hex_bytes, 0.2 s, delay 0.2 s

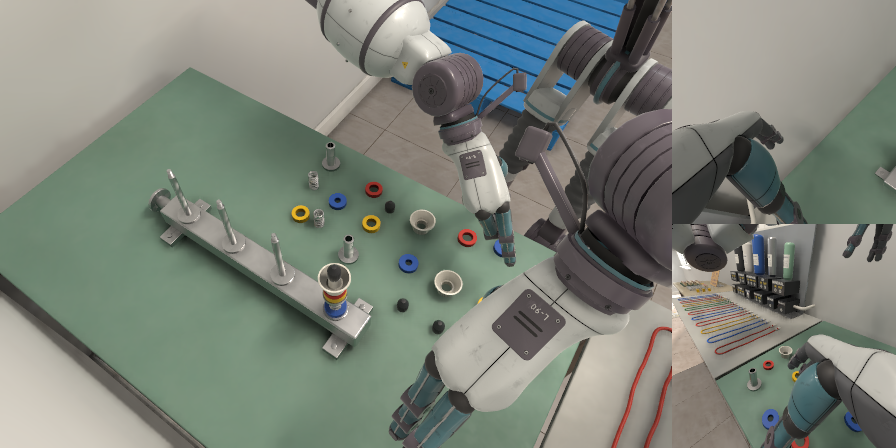R 273 692 462, 46 89 -4, -9 0 -100, 85, tips 21 -14 152, 22 129 153, 8 54 93. L 112 472 132, 0 100 0, 77 0 64, 119, tips 21 13 152, 30 -130 154, 6 -130 154. Base. Camera 794, -1 83 55, 100 2 0

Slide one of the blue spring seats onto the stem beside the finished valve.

7C27F88778008008006C48018608098067AD7FB800800800800800800800800800000800800800800800800800800800800800800
